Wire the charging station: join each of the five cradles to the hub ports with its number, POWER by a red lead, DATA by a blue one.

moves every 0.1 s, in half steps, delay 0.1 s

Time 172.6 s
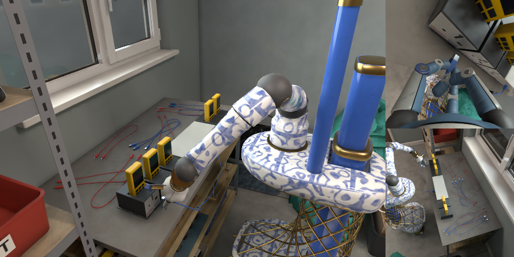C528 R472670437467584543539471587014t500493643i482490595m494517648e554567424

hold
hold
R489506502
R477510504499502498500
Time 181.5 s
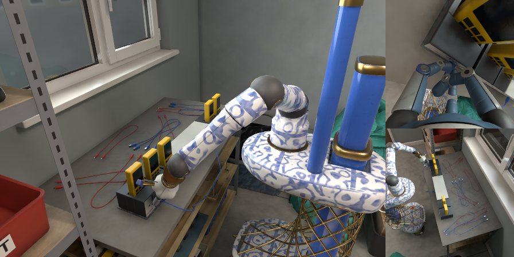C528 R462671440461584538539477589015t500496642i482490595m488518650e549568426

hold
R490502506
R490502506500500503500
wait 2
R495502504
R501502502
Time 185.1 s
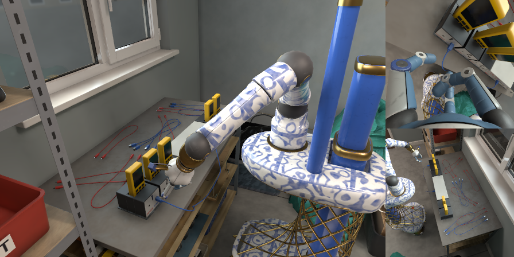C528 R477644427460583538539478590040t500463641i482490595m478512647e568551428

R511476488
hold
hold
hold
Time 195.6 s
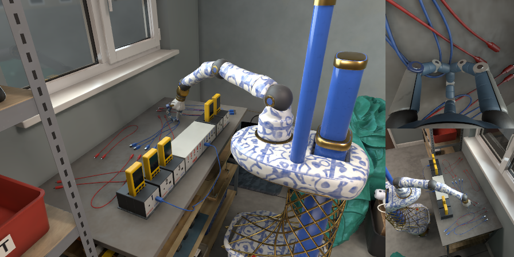C528 R465685633467594508473483595000t500493632i505503634m494505632e533591572

R500478500t500517486i477486473m523486477
R500468500t500514489i480488479m519488482
R500462500t500510493i485491485m514491488
R500458500t500509494i486492487m513492490
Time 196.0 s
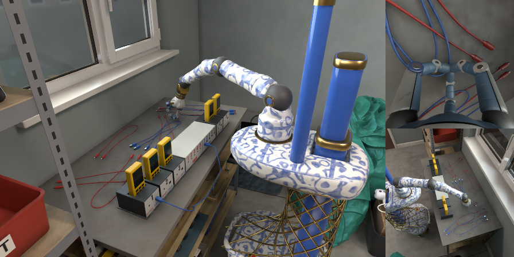C528 R465680633467594508473483595000t500492632i505503635m494505633e533586571

R500458500
R500474500
hold
hold
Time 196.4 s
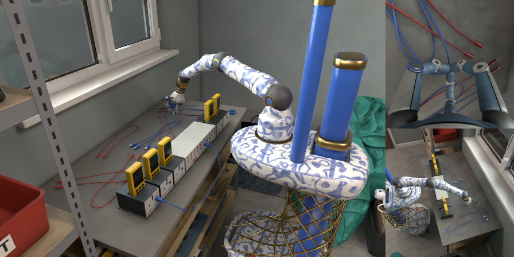C528 R465673633467594508473483595000t500492633i505503635m494505633e534583570

hold
R513484518501504504500
R524468537502510509500
R537450558503516513500
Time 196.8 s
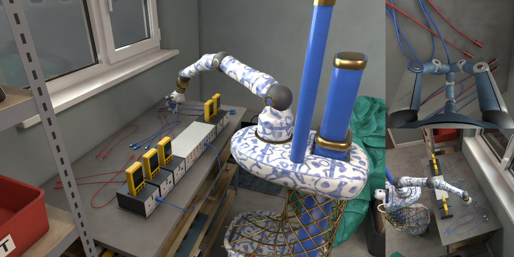C528 R467671635465593509476481595000t500492633i505503635m494505633e536581572

R544438570504520517500
R552428579506522519500
R552422579507522520500
R547412573510522521500
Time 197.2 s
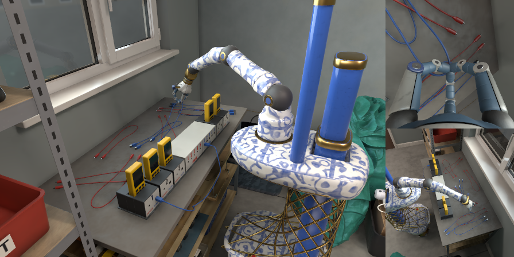C528 R477657651456588518493476597000t500492633i505503635m494505633e547574576

R542402559510524521500
R533390535511524519500
R519382513511522519500
R509378492512520516500
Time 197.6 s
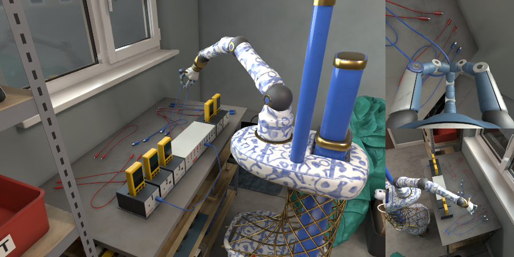C528 R484634662447578534514469594000t500492633i505503635m494505633e556560572

R504378483510518515500
R499378474510518515500
R498380470510518512500
R497382469512516511500
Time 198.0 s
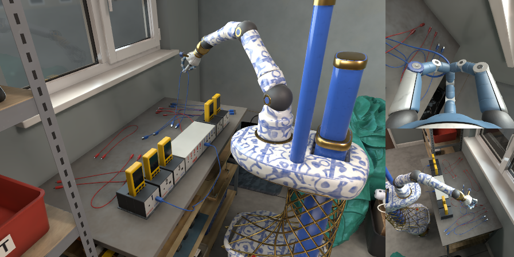C528 R485607658445568548531464588000t500492633i505503635m494505633e559543558

R494382468512516511500t500511492i484490484m515490487
R494380468512516511500t500513490i482489481m517489484
R495384467512516511500t500515488i480488478m519488481
R498402473512514511500t500517486i478487474m521487478
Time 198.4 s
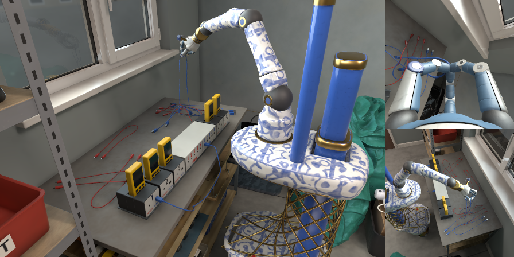C528 R484581651446558560545459580000t500492633i505503635m494505633e560533543

R497422479509510508500t500518484i476486471m523485475
R497444484507508505500t500519484i475485470m524485474
R498460489507506505500
R498478494
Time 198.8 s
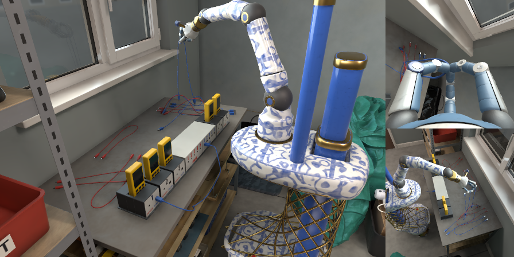C528 R484565647447551568553457574000t500493632i505503635m494505633e560529535

hold
hold
R500500500
hold
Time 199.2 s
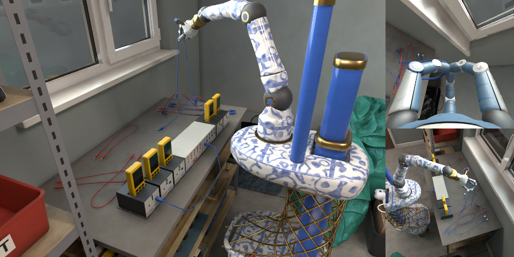C528 R484564647447550569554457573000t500493632i505503635m494505633e560529535

hold
hold
hold
hold
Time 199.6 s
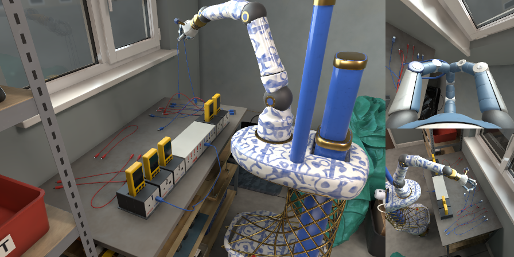C528 R484564646447550569553457573000t500493632i505503635m494505633e560529535

hold
hold
hold
hold
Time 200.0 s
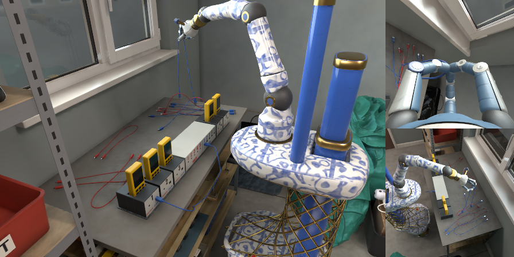C528 R484564647447550569553457573000t500493632i505503635m494505633e560529535

hold
R514524525
R528548555
R541558578
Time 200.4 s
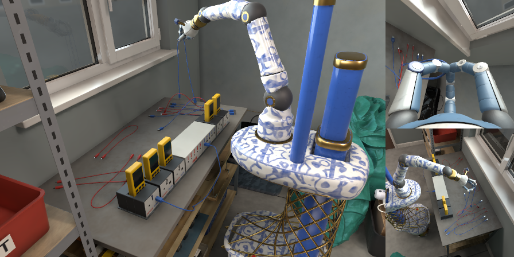C528 R485567650447550569553457573000t500493632i505503635m494505633e560531540

R543546581
R535498562
R521458540t500518485i476486472m523486476
R510494518t500514489i480488479m519488482
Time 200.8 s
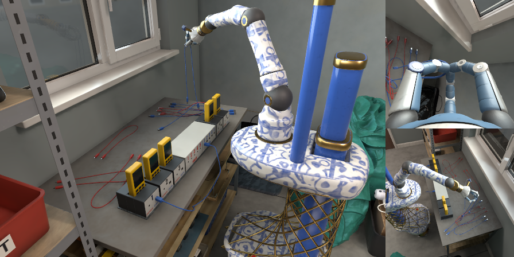C528 R493571665447550568553457573000t500493632i505503635m494505633e562536550

R503544503t500511493i485491485m515490488
R491510484t500511492i484490484m515490487
R480454462
R471474438m516490486
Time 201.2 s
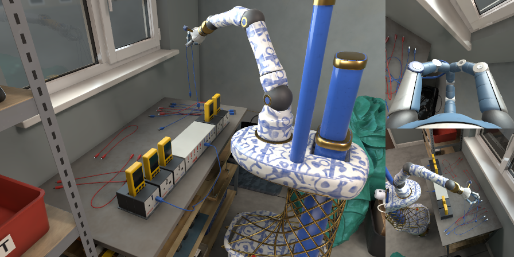C528 R493572664447550569553457573000t500493633i505503635m494505633e562534548

R463520426t500510493i486492486m513491489
R463510429
R467476436t500511492i485491485m514490488
R478466456t500513490i482489482m517489485
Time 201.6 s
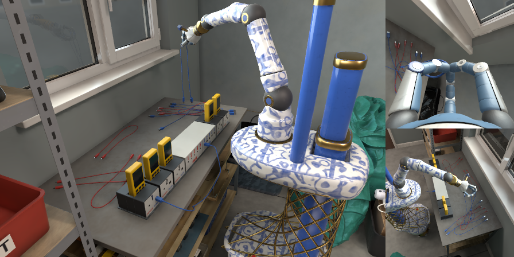C528 R485571649447550569554457572000t500492633i505503635m494505633e560529536

R486472475t500510493i486491486m513491489
R494486490
hold
hold
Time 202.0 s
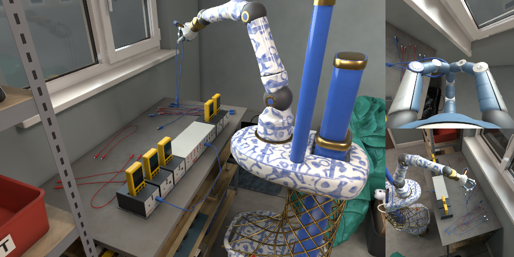C528 R482566644447550569554457573000t500492633i505503635m494505633e559528534

hold
hold
hold
hold
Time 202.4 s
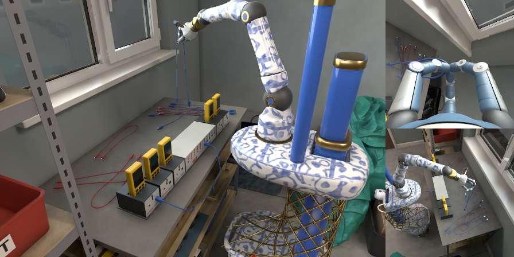C528 R483566644447550569553457573000t500492633i505503635m494505633e559528534

hold
hold
hold
hold
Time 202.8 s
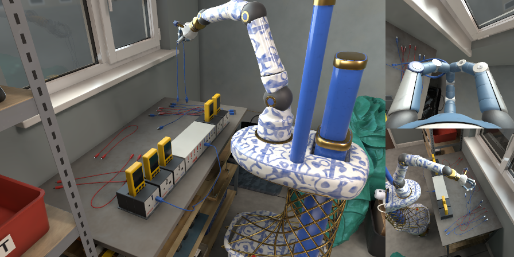C528 R483566644447550569553457573000t500492633i505503635m494505633e559528534

hold
hold
hold
R500498500
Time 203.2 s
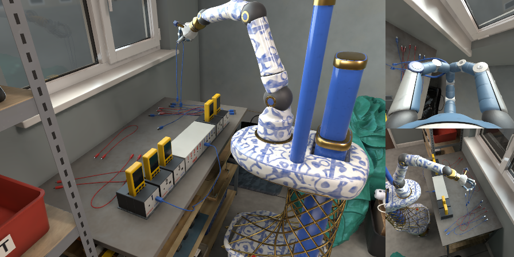C528 R483566644447550569553457573000t500492633i505503635m494505633e559528534

hold
hold
hold
hold
